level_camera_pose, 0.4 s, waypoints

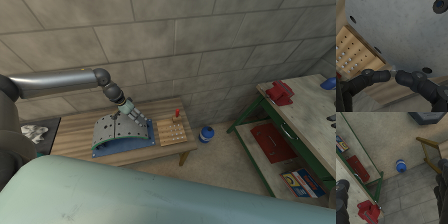R 536 291 142, 0 100 0, -98 0 17, 126, tips 0 -75 145, 23 74 147, 0 74 147, -23 74 147. L -214 648 398, 21 98 -2, -80 18 57, 5, tips 0 14 129, 23 -89 140, 0 -9 131, -23 -90 139. Base. Head 10 56. Camera 1651, 0 83 56, 100 0 0
R634573286500600500402500517126t500500500i500500500m500500500r500500500 L446662350521598498420518557005t500500500i500500500m500500500r500500500 B500500500 E500500

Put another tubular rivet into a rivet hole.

L417654348532595502410530530000t500497498i500505503m500506497r500504502 E499500
